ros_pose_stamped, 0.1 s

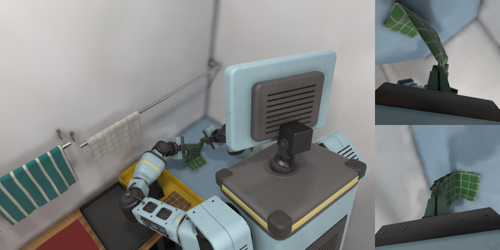R 550 -76 158, 64 14 -76, -74 -17 -65, 2. L 543 -4 157, 3 -91 -42, 69 -29 66, 2. Base. Camera -122 456 1099, 60 -39 -70, -52 -85 2
right_pose: {position: {x: 0.5500, y: -0.0763, z: 0.1578}, orientation: {x: -0.733, y: 0.584, z: -0.219, w: 0.272}}
right_gripper: {position: 0.0023}
left_pose: {position: {x: 0.5428, y: -0.0037, z: 0.1574}, orientation: {x: 0.780, y: 0.320, z: -0.189, w: 0.503}}
left_gripper: {position: 0.0021}
base: {forward: 0.0000, left: 0.0000, turn_left: 0.000}

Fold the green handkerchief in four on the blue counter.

right_pose: {position: {x: 0.5577, y: -0.0751, z: 0.1524}, orientation: {x: -0.735, y: 0.585, z: -0.216, w: 0.266}}
right_gripper: {position: 0.0036}
left_pose: {position: {x: 0.5497, y: -0.0018, z: 0.1520}, orientation: {x: 0.784, y: 0.319, z: -0.185, w: 0.500}}
left_gripper: {position: 0.0037}
